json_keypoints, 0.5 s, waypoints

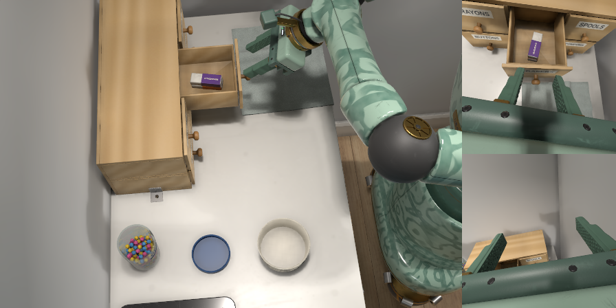R 552 -285 421, 97 -8 -21, -7 -100 6, 110. L 568 -105 173, 67 -12 -74, -18 -98 0, 46. Camera 617 507 1119, 1 -41 -91, -100 7 -4
{"right": {"points": [435.5, -275.1, 446.4, 556.8, -219.9, 416.7, 547.9, -349.4, 424.6]}, "left": {"points": [488.5, -91.6, 261.3, 562.6, -138.0, 172.7, 574.2, -73.0, 173.0]}}

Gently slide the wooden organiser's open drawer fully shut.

{"right": {"points": [436.1, -274.5, 446.8, 557.4, -219.4, 417.2, 548.4, -348.9, 425.0]}, "left": {"points": [477.6, -90.0, 219.6, 552.4, -136.4, 131.6, 564.0, -71.4, 132.0]}}
